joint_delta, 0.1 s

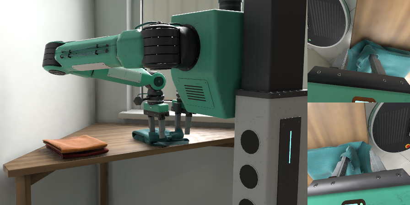R joints 82 36 -103 128 74 -77 6, 395 -88 52, 0 7 -100, -100 1 0, 55. L joints 86 26 -106 124 76 -74 10, 394 37 51, 0 -7 -100, 100 0 0, 55. Torso joints 536. Base. Camera -809 863 347, 82 -55 -12, -56 -83 1

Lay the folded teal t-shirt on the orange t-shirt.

R499501499507498498506500 L499500500507497498508500 B500500500
